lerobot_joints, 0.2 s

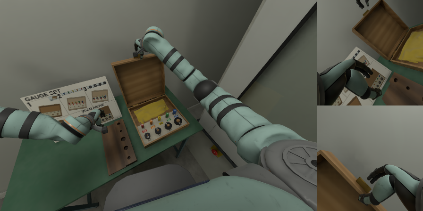R joints 69 22 -28 71 45 -73 49, 690 -62 390, 44 11 -89, 87 21 45, 41, tips 13 13 104, 18 66 105, 4 66 105. L joints 99 63 -122 134 39 -75 142, 422 180 202, 20 -1 -98, -98 5 -20, 40, tips 12 -13 105, 18 -66 105, 3 -66 105. Torso joints 388. Base. Head -14 49. Camera 78 -19 656, 63 -16 -76, -25 -97 0
{"right_j1.pos": 69.2, "right_j2.pos": 22.0, "right_j3.pos": -28.2, "right_j4.pos": 70.9, "right_j5.pos": 44.7, "right_j6.pos": -72.8, "right_j7.pos": 48.6, "right_grip.pos": 50, "right_thumb_x.pos": 12.9, "right_thumb_y.pos": 12.6, "right_thumb_z.pos": 104.4, "right_index_x.pos": 17.8, "right_index_y.pos": 66.0, "right_index_z.pos": 105.2, "right_middle_x.pos": 3.6, "right_middle_y.pos": 65.7, "right_middle_z.pos": 105.3, "left_j1.pos": 98.8, "left_j2.pos": 62.5, "left_j3.pos": -121.8, "left_j4.pos": 134.4, "left_j5.pos": 39.0, "left_j6.pos": -74.9, "left_j7.pos": 141.9, "left_grip.pos": 50, "left_thumb_x.pos": 12.4, "left_thumb_y.pos": -13.1, "left_thumb_z.pos": 104.7, "left_index_x.pos": 17.6, "left_index_y.pos": -65.9, "left_index_z.pos": 105.2, "left_middle_x.pos": 3.3, "left_middle_y.pos": -65.7, "left_middle_z.pos": 105.4, "t1.pos": 388.2, "forward.pos": 0.0, "left.pos": 0.0, "turn_left.pos": 0.0, "pan.pos": -14.2, "tilt.pos": 48.7}

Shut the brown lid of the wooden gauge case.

{"right_j1.pos": 72.8, "right_j2.pos": 19.9, "right_j3.pos": -29.0, "right_j4.pos": 61.4, "right_j5.pos": 43.3, "right_j6.pos": -65.8, "right_j7.pos": 44.3, "right_grip.pos": 50, "right_thumb_x.pos": 12.8, "right_thumb_y.pos": 12.7, "right_thumb_z.pos": 104.4, "right_index_x.pos": 17.6, "right_index_y.pos": 66.2, "right_index_z.pos": 105.2, "right_middle_x.pos": 3.6, "right_middle_y.pos": 65.9, "right_middle_z.pos": 105.3, "left_j1.pos": 98.9, "left_j2.pos": 62.6, "left_j3.pos": -121.8, "left_j4.pos": 134.6, "left_j5.pos": 39.1, "left_j6.pos": -75.2, "left_j7.pos": 142.0, "left_grip.pos": 50, "left_thumb_x.pos": 12.3, "left_thumb_y.pos": -13.2, "left_thumb_z.pos": 104.7, "left_index_x.pos": 18.1, "left_index_y.pos": -66.3, "left_index_z.pos": 105.0, "left_middle_x.pos": 3.3, "left_middle_y.pos": -65.7, "left_middle_z.pos": 105.5, "t1.pos": 388.2, "forward.pos": 0.0, "left.pos": 0.0, "turn_left.pos": 0.0, "pan.pos": -14.2, "tilt.pos": 48.7}
